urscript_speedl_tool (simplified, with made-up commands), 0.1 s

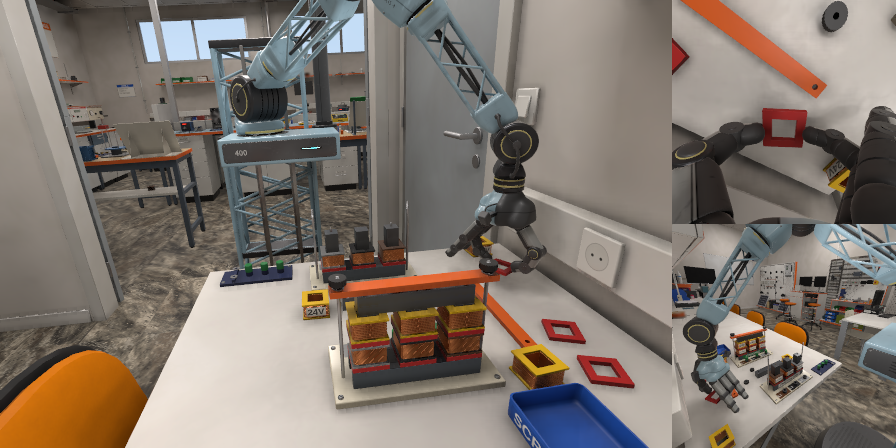R 357 383 730, 1 100 0, -60 1 80, 46, tips 0 -36 159, 30 114 166, 0 33 161, -30 116 165. Camera 430, -2 34 94, 100 6 0

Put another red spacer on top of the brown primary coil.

speedl(in_tool([0.106, 0.122, -0.210, 0.00, 0.00, 0.00]), a=5)
rq_move(203)
set_thumb([0.000, 0.000, 0.000])
set_index([0.000, -0.011, 0.008])
set_middle([0.000, 0.000, 0.000])
set_ring([0.000, -0.018, 0.007])
